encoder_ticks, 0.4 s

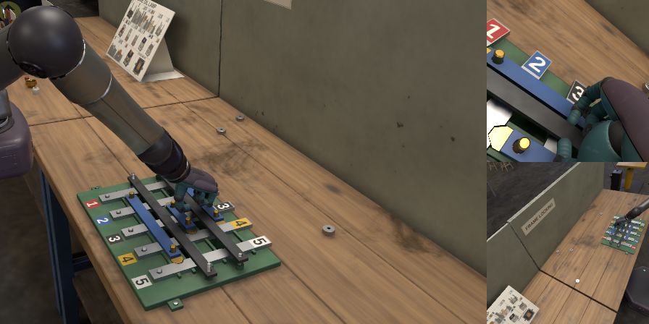R joints 74 68 48 116 35 -16 -96, 467 -152 34, 0 7 -100, 100 6 1, 9, tips 18 30 108, 18 62 109, 7 45 63, -10 43 56, -22 42 50. Torso joints 769. Base. Camera -12 -1109 702, 48 75 -45, 86 -51 5
2894,2825,2589,3370,2442,1869,958,9,18,30,108,18,62,109,7,45,63,-10,43,56,-22,42,50,769,0,0,2048

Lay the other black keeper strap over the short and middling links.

2893,2838,2588,3364,2454,1862,939,0,19,48,97,22,44,97,7,45,63,-11,43,56,-22,42,50,769,0,0,2048
